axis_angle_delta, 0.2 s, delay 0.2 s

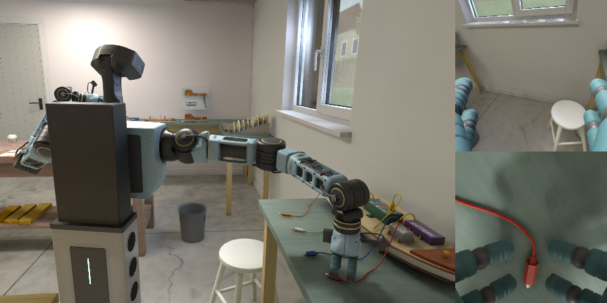R -208 -692 12, 2 -6 -100, -93 36 -4, 26, tips 19 -21 109, 19 21 109, -19 21 109, -19 -21 109. L 453 176 371, 50 -83 -23, -86 -49 -10, 112, tips 19 66 131, 19 -66 131, -19 -66 131, -19 66 131. Camera -893 -456 476, 97 9 -22, 9 -100 2

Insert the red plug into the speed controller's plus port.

right position: 0.2 0.0 -1.7; rotation: 0.83 0.25 0.50 4.3; gripper: 2.6; thumb: 0.0 0.1 0.0; index: 0.0 0.0 0.0; middle: 0.0 0.0 0.0; ring: 0.0 0.0 0.0
left position: 0.0 0.0 0.0
